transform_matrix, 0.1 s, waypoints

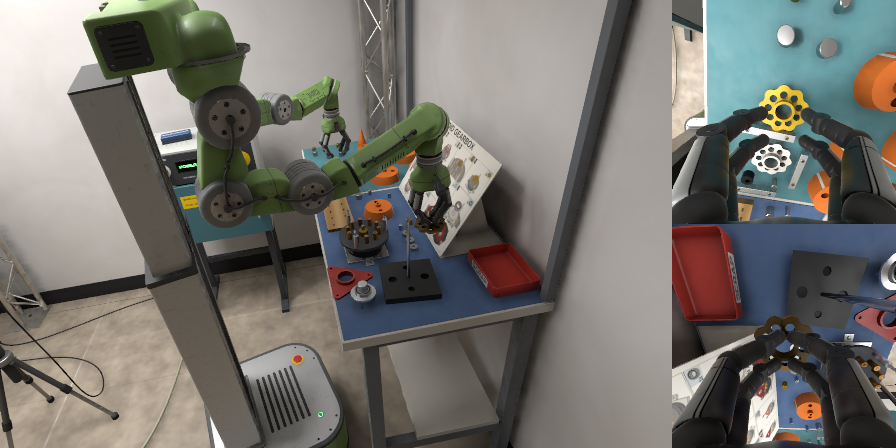R 516 -202 160, 4 0 -100, -97 24 -4, 1, tips 20 -6 145, 18 12 147, -18 11 147, -18 -11 148. L 540 505 68, 0 0 -100, 100 -2 0, 36, tips 18 26 147, 18 -26 147, -18 -25 147, -18 26 147. Base. Camera 9 -951 759, 27 79 -56, 92 -38 -11
right matrix: -0.241 -0.970 0.039 0.516 -0.971 0.241 -0.005 -0.202 -0.005 -0.039 -0.999 0.160; gripper: 0.001; thumb: 0.020 -0.006 0.145; index: 0.018 0.012 0.147; middle: -0.018 0.011 0.147; ring: -0.018 -0.011 0.148
left matrix: 0.023 1.000 0.000 0.540 1.000 -0.023 0.004 0.505 0.004 0.000 -1.000 0.068; gripper: 0.036; thumb: 0.018 0.026 0.147; index: 0.018 -0.026 0.147; middle: -0.018 -0.025 0.147; ring: -0.018 0.026 0.147
base: 0.000 0.000 0.000

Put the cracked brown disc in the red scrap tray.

right matrix: -0.249 -0.969 0.005 0.576 -0.969 0.249 0.004 -0.261 -0.005 -0.004 -1.000 0.161; gripper: 0.000; thumb: 0.019 0.002 0.141; index: 0.018 -0.006 0.139; middle: -0.018 -0.006 0.139; ring: -0.018 0.009 0.139
left matrix: 0.023 1.000 -0.001 0.539 1.000 -0.023 0.004 0.505 0.004 -0.001 -1.000 0.069; thumb: 0.018 0.027 0.147; index: 0.018 -0.027 0.147; middle: -0.018 -0.026 0.147; ring: -0.018 0.027 0.148
